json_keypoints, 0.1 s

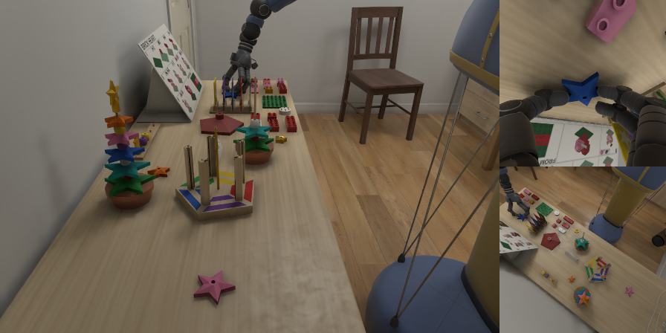R 836 -540 753, 28 40 -87, -61 78 16, 43, tips 0 -33 158, 15 32 160, -15 32 160. Camera 651 960 1245, 6 -87 -49, -100 -7 0
{"arm": {"points": [802.8, -588.5, 857.7, 855.6, -564.5, 748.0, 817.2, -515.7, 758.3], "thumb": [0.0, -33.5, 158.4], "index": [15.2, 32.1, 160.0], "middle": [-15.2, 31.9, 159.9]}}

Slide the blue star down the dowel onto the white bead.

{"arm": {"points": [802.8, -588.2, 857.7, 854.7, -563.0, 748.3, 818.3, -516.7, 758.0], "thumb": [0.0, -27.9, 158.5], "index": [15.2, 28.1, 160.0], "middle": [-15.2, 28.0, 159.9]}}
